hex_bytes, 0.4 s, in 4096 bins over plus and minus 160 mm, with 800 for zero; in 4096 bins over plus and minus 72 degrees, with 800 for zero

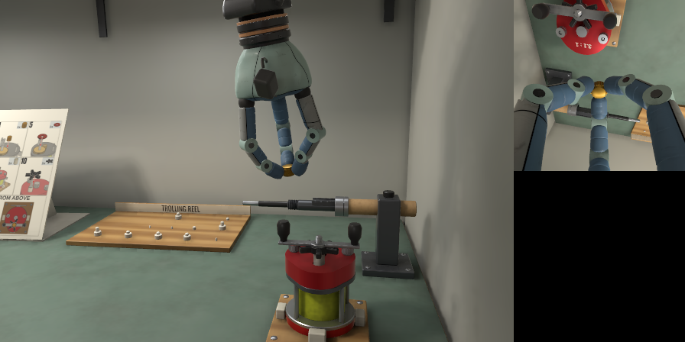R 36 100 532, 16 98 12, -80 6 59, 13, tips 0 -15 146, 13 7 146, -13 7 146. Base. Camera 309, 0 20 98, 100 3 0

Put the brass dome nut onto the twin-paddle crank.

98258D9817B88FA889FEF8008008008008008007F5800813800800800
